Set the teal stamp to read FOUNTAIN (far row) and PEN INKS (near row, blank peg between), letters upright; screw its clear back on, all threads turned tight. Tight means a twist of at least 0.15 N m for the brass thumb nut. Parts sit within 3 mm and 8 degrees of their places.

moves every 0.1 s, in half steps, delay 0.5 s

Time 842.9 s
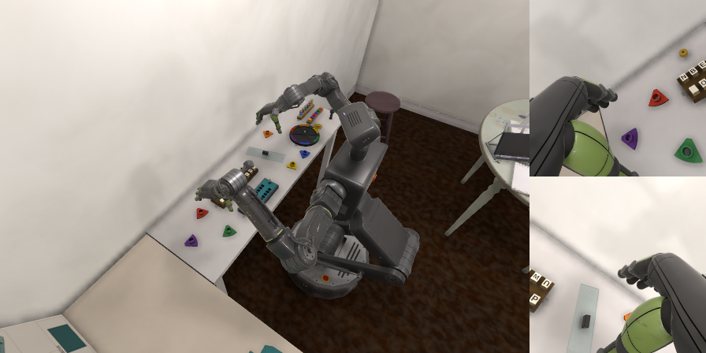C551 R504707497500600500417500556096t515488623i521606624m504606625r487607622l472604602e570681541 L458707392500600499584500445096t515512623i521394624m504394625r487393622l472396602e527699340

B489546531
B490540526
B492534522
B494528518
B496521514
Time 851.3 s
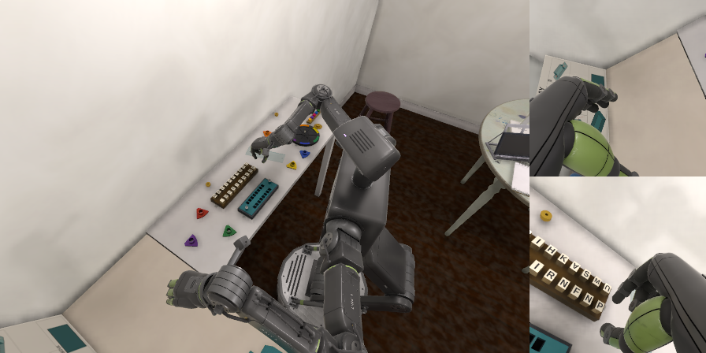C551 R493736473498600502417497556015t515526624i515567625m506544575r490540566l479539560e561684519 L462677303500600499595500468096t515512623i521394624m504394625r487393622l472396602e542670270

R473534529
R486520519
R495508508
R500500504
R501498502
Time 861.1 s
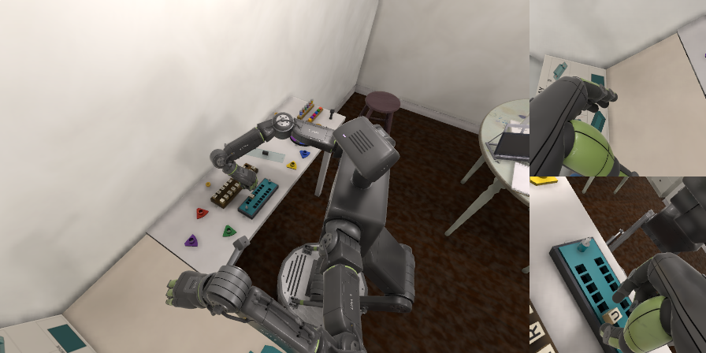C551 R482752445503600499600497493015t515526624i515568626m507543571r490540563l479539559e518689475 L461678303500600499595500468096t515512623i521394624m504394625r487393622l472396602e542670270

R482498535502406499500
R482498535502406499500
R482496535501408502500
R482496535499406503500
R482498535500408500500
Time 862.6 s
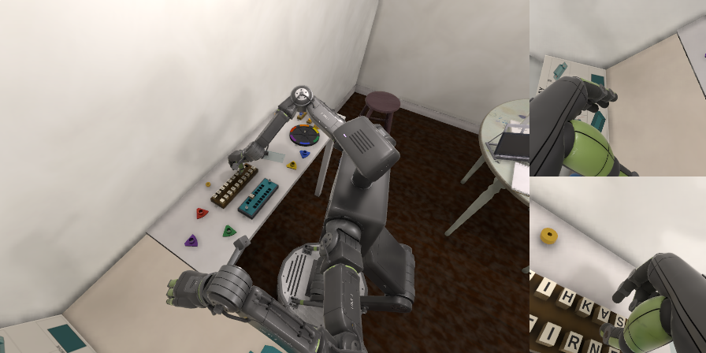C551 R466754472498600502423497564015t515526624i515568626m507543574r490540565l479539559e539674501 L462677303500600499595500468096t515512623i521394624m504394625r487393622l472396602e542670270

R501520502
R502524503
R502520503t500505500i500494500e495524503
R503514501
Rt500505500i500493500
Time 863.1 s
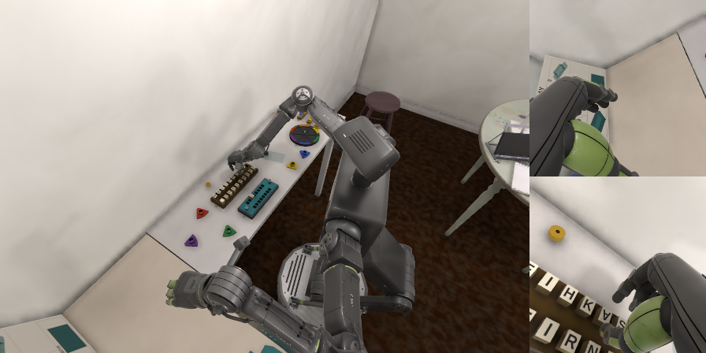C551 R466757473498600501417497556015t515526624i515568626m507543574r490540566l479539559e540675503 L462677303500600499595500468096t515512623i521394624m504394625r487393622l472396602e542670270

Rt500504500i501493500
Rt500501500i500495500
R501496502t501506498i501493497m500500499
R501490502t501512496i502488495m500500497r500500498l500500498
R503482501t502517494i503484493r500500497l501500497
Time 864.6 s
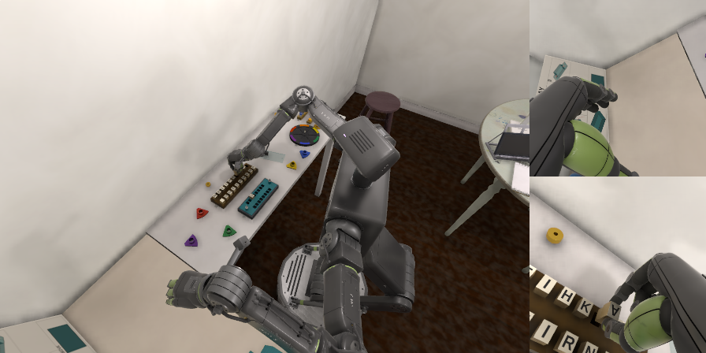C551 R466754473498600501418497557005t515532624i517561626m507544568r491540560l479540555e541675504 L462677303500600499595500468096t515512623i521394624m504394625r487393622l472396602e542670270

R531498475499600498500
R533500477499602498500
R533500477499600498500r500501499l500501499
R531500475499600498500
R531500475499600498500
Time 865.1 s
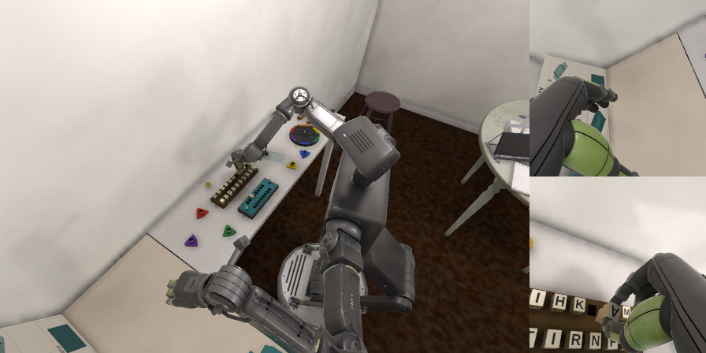C551 R469750471498600502443497582005t515532624i516560625m507544565r490540558l479540552e534672495 L462677303500600499595500468096t515512623i521394624m504394625r487393622l472396602e542670270

R533500477499600498500r500502499e484520475
R533498477500600500500e490504480
R531498478500602500500e498504497
R531498478500600500500
R532500479499600498500
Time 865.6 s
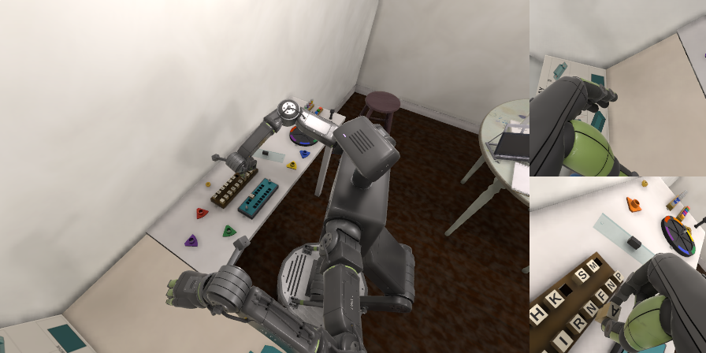C551 R477750464500600503531497595006t516532624i516560625m507545563r490542557l478542551e523678482 L462677303500600499595500468096t515512623i521394624m504394625r487393622l472396602e542670270

R531502478497598499500
R529510479498590501500
R527518483500578500500
R520520487500556500500
R512516492498534501500
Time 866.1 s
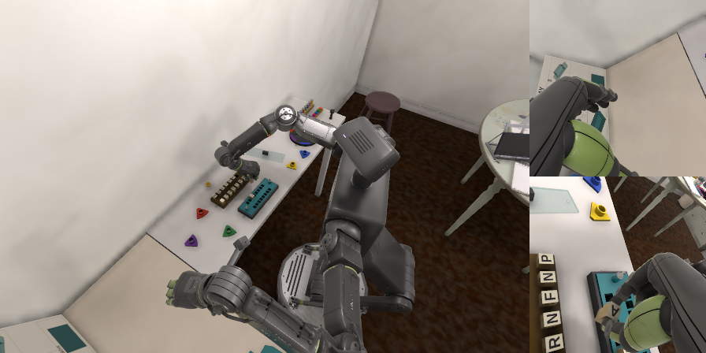C551 R486750456503600501598497522006t516532624i516560625m507545563r490543556l478542551e522682480 L462677303500600499595500468096t515512623i521394624m504394625r487393622l472396602e542670270

R507508496498516501500
hold
hold
R502498503
hold
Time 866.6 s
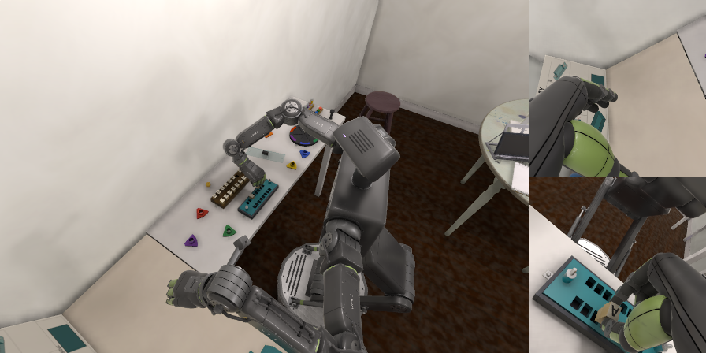C551 R492753451503600499588497453006t516532624i516560625m507545563r490543556l478542551e529684493 L462677303500600499595500468096t515512623i521394624m504394625r487393622l472396602e542670270

hold
hold
R501500502
hold
hold
hold
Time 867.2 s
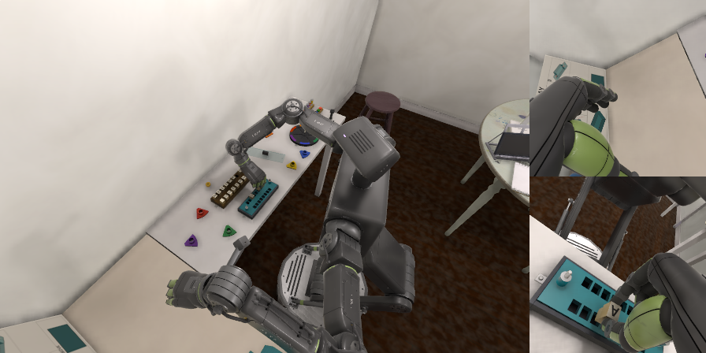C551 R493754450503600498582497443006t516532624i516560625m507545563r490543556l478542551e530685495 L462677303500600499595500468096t515512623i521394624m504394625r487393622l472396602e542670270

R504500502
R504504502
R503508501499502503500
R501510502
R501508502
R503508501
R503508501
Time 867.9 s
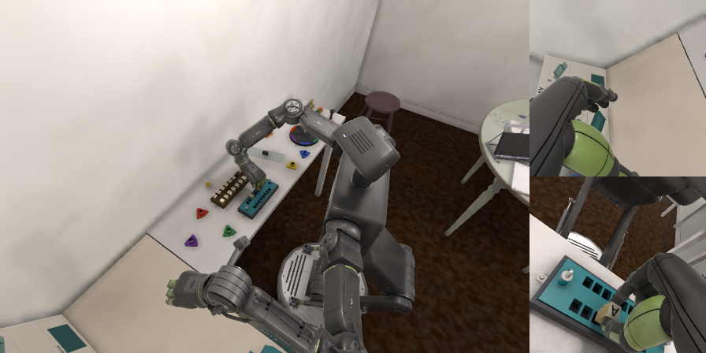C551 R493755450503600498582497444006t516532624i516560625m507545563r490543556l478542551e530685495 L462677303500600499595500468096t515512623i521394624m504394625r487393622l472396602e542670270

R503508501
R503508501
R503508501
R501508502
R501506502
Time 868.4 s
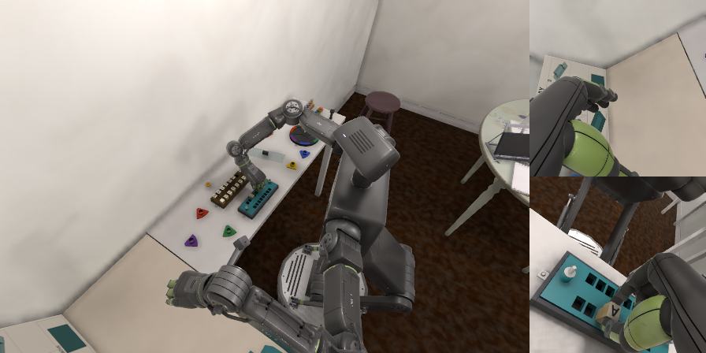C551 R493758450502600498582498443006t516532624i516560625m507545563r490544556l478542551e530686495 L462677303500600499595500468096t515512623i521394624m504394625r487393622l472396602e542670270

R503504501
R503502501
hold
hold
R501500502t503512496i501489496
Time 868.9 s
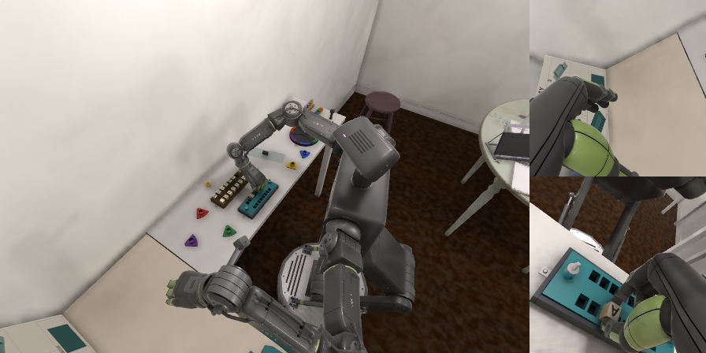C551 R493760450502600498582497443006t516532624i516560625m507545563r490544556l478542551e529688495 L462677303500600499595500468096t515512623i521394624m504394625r487393622l472396602e542670270

Rt501504499i500496499
R503488501t500499500i500501500
R503474501t499497500i500503500
R504462502t499495500i500505500
R504456502500498500500t499494500i499506500m500498503r500498504l501498503
R500466504500490500500t499497500m500498507l500499503
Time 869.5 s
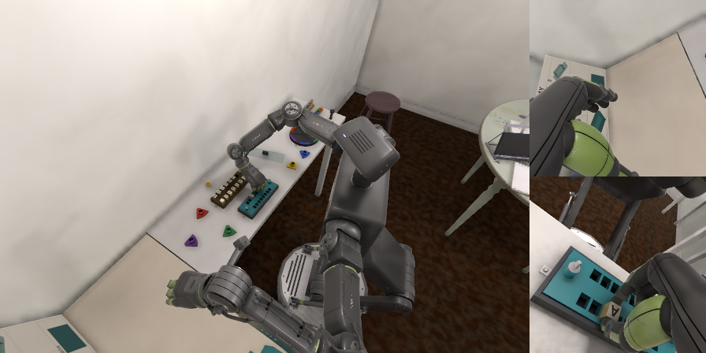C551 R493761450502600498582498443006t516532624i516560625m507545563r490543556l478542551e529688495 L462677303500600499595500468096t515512623i521394624m504394625r487393622l472396602e542670270

R498480508500478500500t500499500m499499509r500498507l500499504
R495492515500458500500r500499504l500499502
R494498520500438500500i500499500m500501504r500500504l501497504
R495500525502422499500r500500502l501498503
R494498528502412499500m500500502r500500502
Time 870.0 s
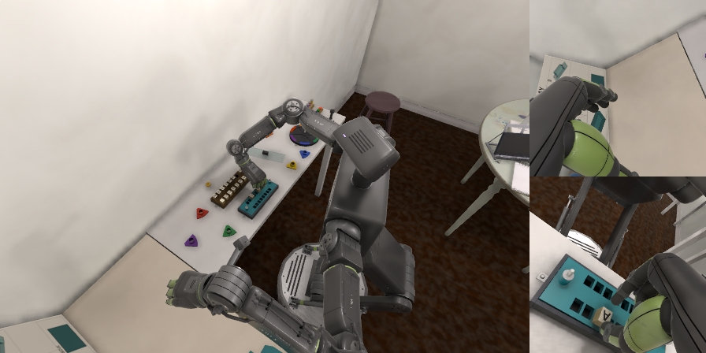C551 R493754450502600498582498443014t515526624i516566626m507544564r490543556l478542551e530685495 L462677303500600499595500468096t515512623i521394624m504394625r487393622l472396602e542670270

R492498529501408502500r500500502l500500501
R492498529501406502500l500500501e490480478
R491498530503406501500r500499501e497474485
R490498528500406500500l500501501e503464491
R492500529500406500500e511456498
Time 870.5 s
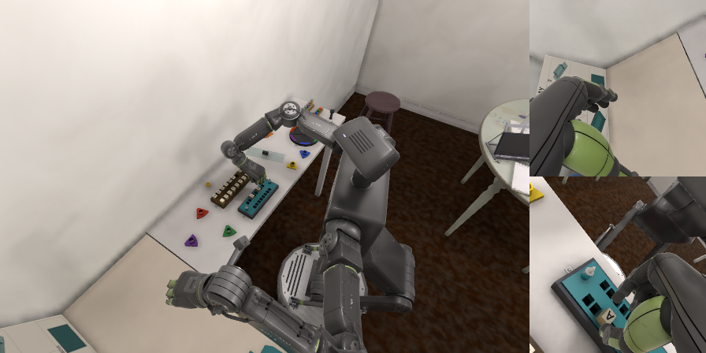C551 R491752454503600499599497485016t515525624i515568626m506543573r490541564l479538557e526685489 L461677303500600499595500468096t515512623i521394624m504394625r487393622l472396602e542670270

R492498529501406502500e518458510
R493498530501406502500
R493496530502408499500
R491496530500408500500e540486551
R491498530501408502500
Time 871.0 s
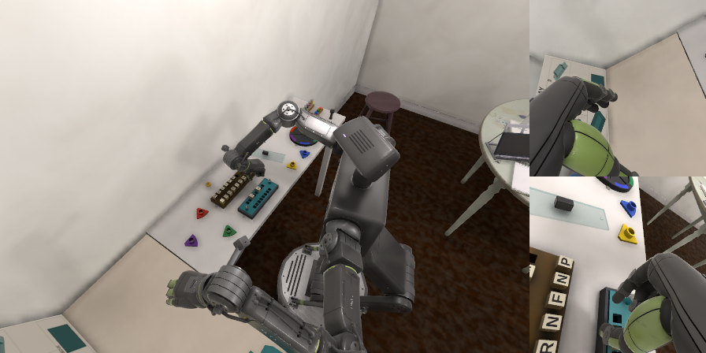C551 R488752461502600502581497559015t515525624i515568626m506543574r490540566l479538559e524679484 L462678303500600499595500468096t515512623i521394624m504394625r487393622l472396602e542670270

R491498530501408502500
R491498530501408502500
R492506529501416502500e570516569
R496514527501428502500e567542567
R497520521500448500500e548544548
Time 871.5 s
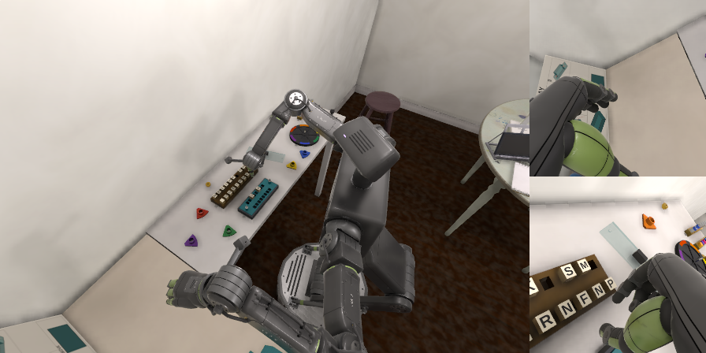C551 R486752470500600503497497600015t515525624i515568626m506543574r490540566l479539559e532671492 L462677303500600499595500468096t515512623i521394624m504394625r487393622l472396602e542670270

R497518514500468500500
R499510506500486500500
hold
R501500502
hold
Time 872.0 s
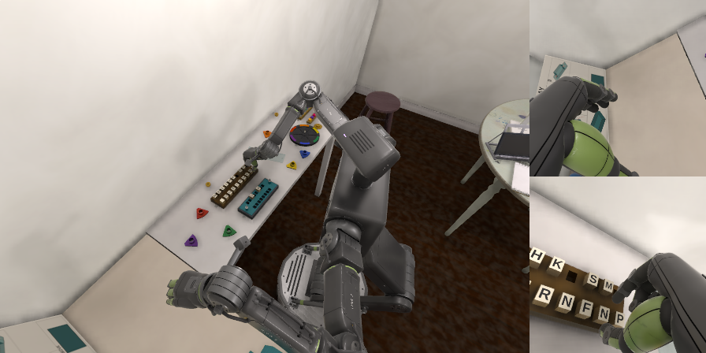C551 R483753476498600502431497573015t515525624i515568626m506543574r490540566l479539559e549674510 L462677303500600500595500468096t515512623i521394624m504394625r487393622l472396602e542670270

hold
hold
R503510501
R503520501
R501524502
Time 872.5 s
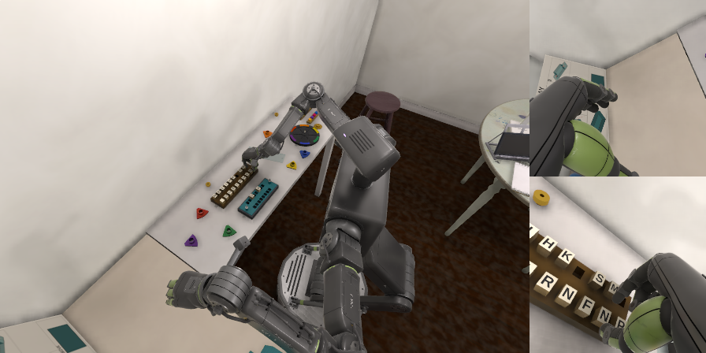C551 R482757478498600502418497556015t515525624i515568626m506543574r490540566l479539559e553677513 L462678303500600500595500468096t515512623i521394624m504394625r487393622l472396602e542670270

R501522502t500505500i500494500
R501514502
R503506501i500494500
Rt500504500i501493500
Rt500504500i501493500
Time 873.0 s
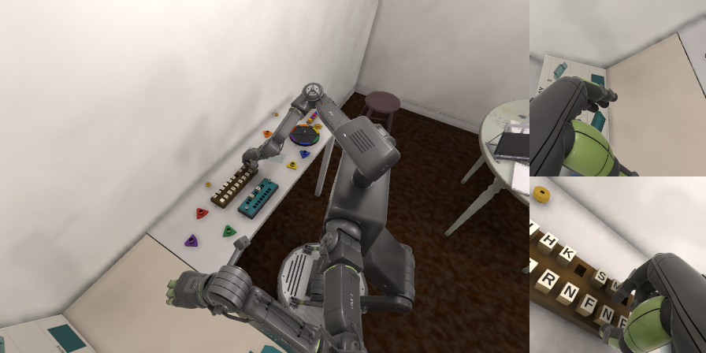C551 R483758478498600502418497557015t515525624i515568626m506543574r490540566l479539559e552678513 L462677303500600499595500468096t515512623i521394624m504394625r487393622l472396602e542670270

R501496502t500503499i501495498
R501490502t501509497i502490496m500500498r500501498l500500498
R501484502t501515495i502484494m500500497r500500497l501500497
R503478501t501517494i502485494m500500497
R504472502t501517495i502484494m500500497r500500497l501501497
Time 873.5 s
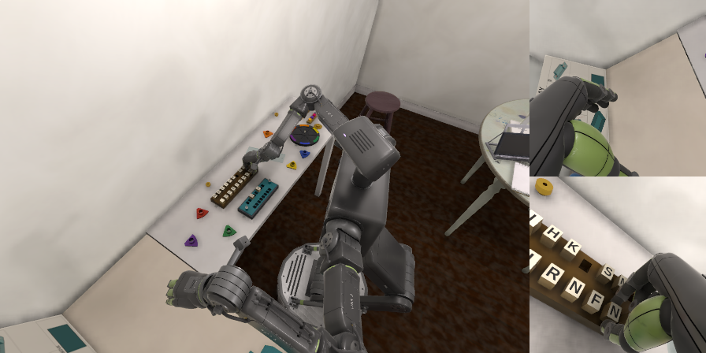C551 R482762478498600502418497557008t515530624i515562626m506543574r490540566l479539559e551680513 L462677303500600499595500468096t515512623i521394624m504394625r487393622l472396602e542670270

R503466501m500500497r500500497
R508458495t502516495m500500497l500500498
R515454483m500500497r499500497l500500498
R531468463e499476491
R545490440m500500497r500501497l500501498e483484485
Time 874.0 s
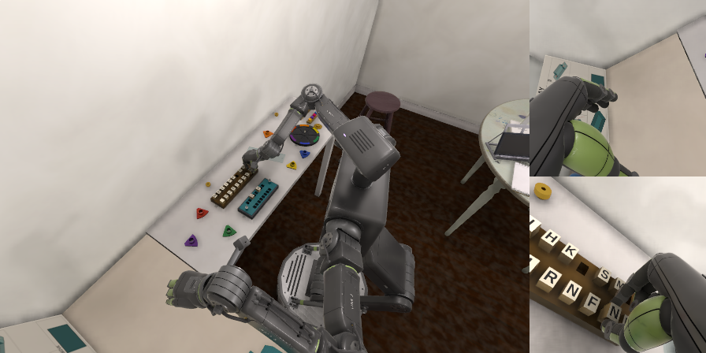C551 R482760478498600502418497557006t515531624i516559625m506543572r491540563l479539557e552679513 L462677303500600499595500468096t515512623i521394624m504394625r487393622l472396602e542670270

R555510427e467496478
R555522427m500500497r500501498l500501498e457504473
R544524443e460506476
R528520465e472508482
R514510484498498501500t502517495m500501498r500502499e487504491
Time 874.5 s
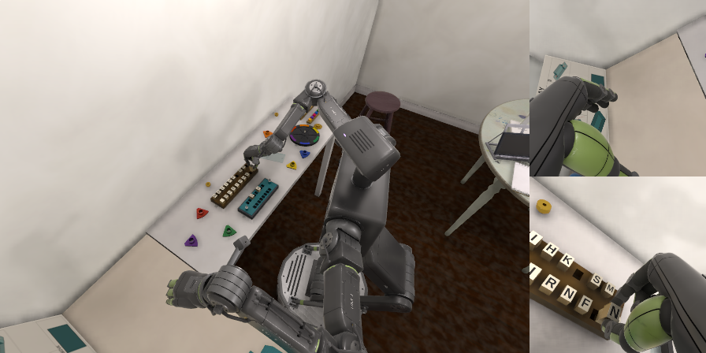C551 R486750474498600502418497557006t515531624i516559625m506544567r490540559l479540553e554673513 L462677303500600499595500468096t515512623i521394624m504394625r487393622l472396602e542670270

hold
hold
hold
R501500502
R502502503
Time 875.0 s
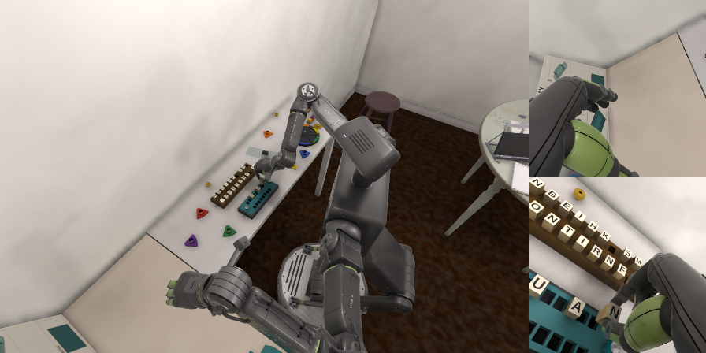C551 R497755458498600502418497557006t515531624i516559625m506544564r490541557l478541551e545674507 L462678303500600499595500468096t515512623i521394624m504394625r487393622l472396602e542670270

R503506505
R502508503
R501508502
R501508502
R501508502
R501508502
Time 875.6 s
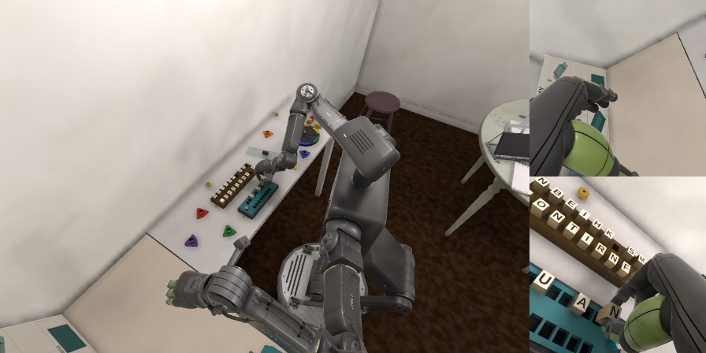C551 R498755457497600502417497556006t515531624i516559625m506545562r490543556l478541551e545674507 L462677303500600499595500468096t515512623i521394624m504394625r487393622l472396602e542670270

R501508502
R501508502
R501508502
R503508501
R503508501
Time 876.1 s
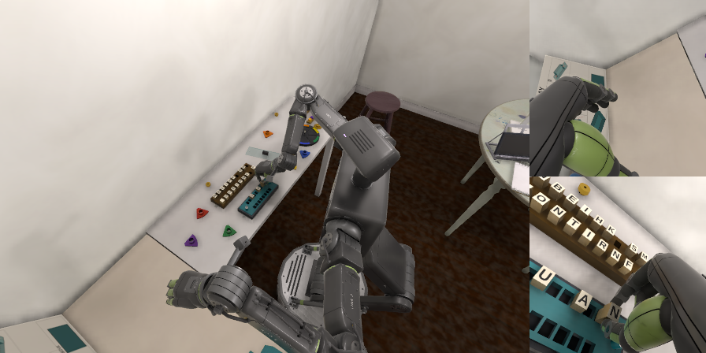C551 R498758458497600502417497556006t515531624i516559625m506545562r490543556l478541551e544676507 L462677303500600499595500468096t515512623i521394624m504394625r487393622l472396602e542670270

hold
hold
hold
R501500502t501508498i501492498
Rt500499500i500499500
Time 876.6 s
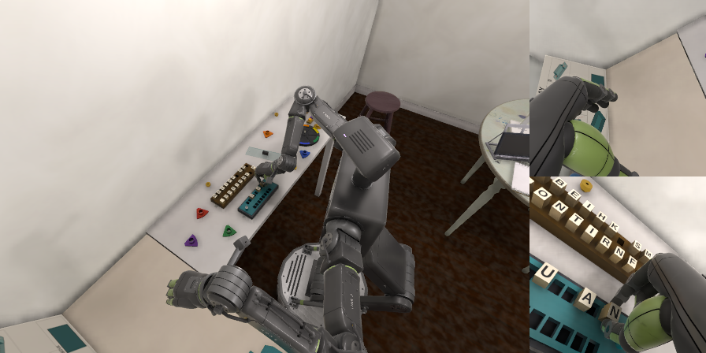C551 R498760458497600502417497556006t515531624i516559625m506545562r490543556l478541551e543678507 L462677303500600499595500468096t515512623i521394624m504394625r487393622l472396602e542670270

R501490502t500498500i500502500
R501474502t500496500i500504500
R501460502t500495500i500507500m500500502r500499502l500499501
R499454506m500497504r500497503l501497503
R485464514t500499500m500499507r500498506l500498505
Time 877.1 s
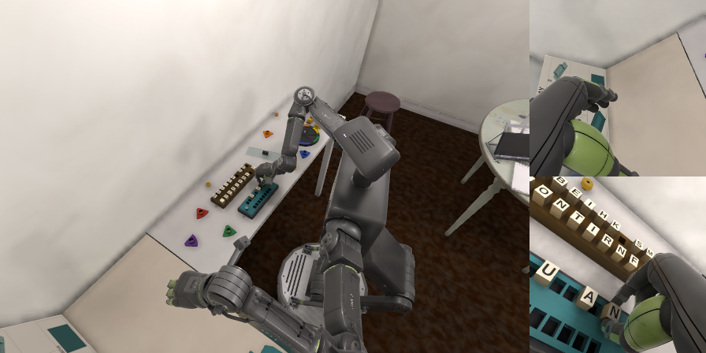C551 R498761458497600502417497556006t515531624i516560626m506545562r490543556l478541551e543678506 L462677303500600499595500468096t515512623i521394624m504394625r487393622l472396602e542670270

R470480527m500500506r500499504
R449492540m500500503l500500502
R437498550500502500500m500501504r500500502l501500502
R430500554m500500502
R430500554m500500502r500500502e496504498
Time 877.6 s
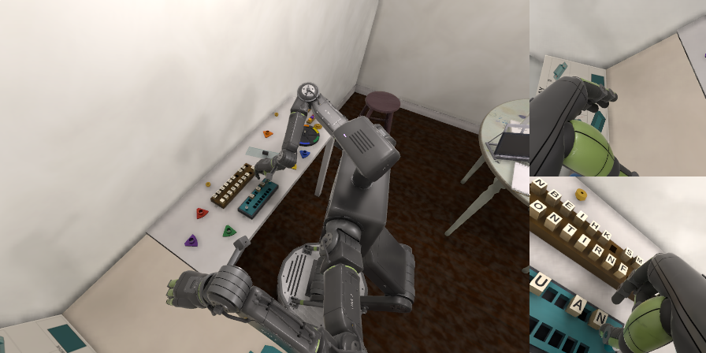C551 R497753458497600502417497556015t515525624i515567626m507543565r491541558l479539553e546674507 L462677303500600499595500468096t515512623i521394624m504394625r487393622l472396602e542670270

R435508551m500500502r500500502l500500502e493504497
R443516544
R458522534r500500502
R474520522l500500501
R490512511
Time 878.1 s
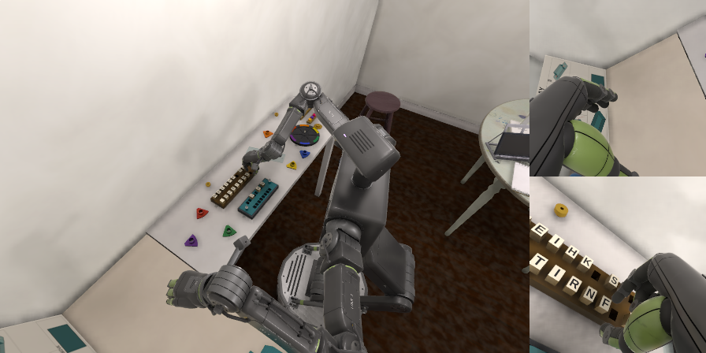C551 R484752469498600501418497557015t515526624i515568626m507543572r491540563l479539557e548674510 L462677303500600499595500468096t515512623i521394624m504394625r487393622l472396602e542670270

hold
hold
hold
hold
hold
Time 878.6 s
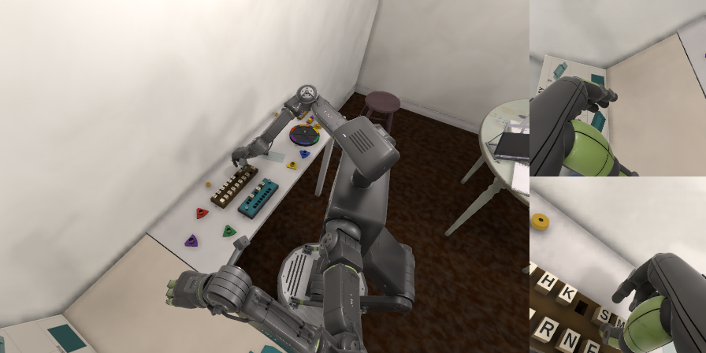C551 R469757479498600501418497557015t515526624i515568626m507543574r491540566l479539559e546677509 L461677303500600499595500468096t515512623i521394624m504394625r487393622l472396602e542670270

R503510501
R503520501
R501524502
R500520500t500505500i500493499
R502512499
R503504501i500494500
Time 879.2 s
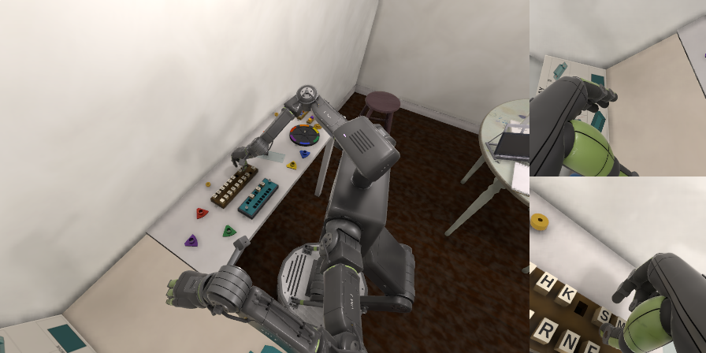C551 R470757479497600502418497557015t515526624i515568626m507543574r491540566l479539559e546678509 L462677303500600499595500468096t515512623i521394624m504394625r487393622l472396602e542670270

Rt499504500i500496500
Rt500501499i500498499
R503496501t501507498i501492497m500500499r499500499l500501499
R501490502t501513496i502487495m500500497r500500497l501500497
R501482502t501516495i502486495r500500497l501501497
